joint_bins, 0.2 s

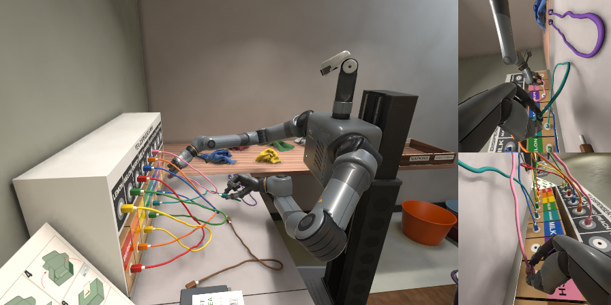R joints 42 50 -39 88 75 -32 -61, 746 -168 75, 70 -1 -72, 20 96 19, 3, tips 17 33 123, 25 59 125, 6 45 63, -14 43 57. L joints 45 56 -90 132 -40 -74 43, 473 56 90, 86 27 -44, -43 85 -32, 1, tips 16 -34 123, 25 -59 124, 6 -45 64, -14 -43 56. Torso joints 553. Base. Camera 481 912 567, -2 -94 -33, -100 1 1

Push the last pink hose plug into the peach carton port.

128 128 128 128 128 128 128 1 128 128 128 128 128 128 128 128 128 128 128 128 128 128 128 128 128 128 128 0 128 128 128 128 128 128 128 128 128 128 128 128 128 128 128 128
